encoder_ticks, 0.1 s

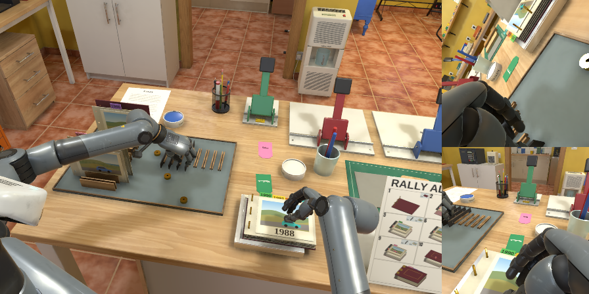R joints 36 65 -25 99 99 -61 17, 614 -215 135, -21 53 -82, 93 36 -1, 13, tips 17 32 123, 25 62 125, 6 62 124, -13 40 66. L joints 51 58 -48 91 83 -48 -41, 694 196 67, 34 6 -94, -35 93 -7, 13, tips 17 -32 124, 25 -61 125, 6 -61 125, -13 -40 67. Torso joints 555. Base. Camera 12 -329 870, 66 37 -65, 50 -86 3
2462,2787,1762,3169,3169,1358,2245,13,17,32,123,25,62,125,6,62,124,-13,40,66,2629,2708,1500,3078,2998,1503,1581,13,17,-32,124,25,-61,125,6,-61,125,-13,-40,67,555,0,0,2048

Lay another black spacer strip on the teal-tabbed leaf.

2461,2787,1762,3169,3169,1358,2245,14,17,32,123,25,62,124,6,62,124,-13,40,67,2629,2702,1498,3069,2997,1506,1575,13,17,-32,124,24,-62,125,6,-61,125,-13,-41,66,555,0,0,2048
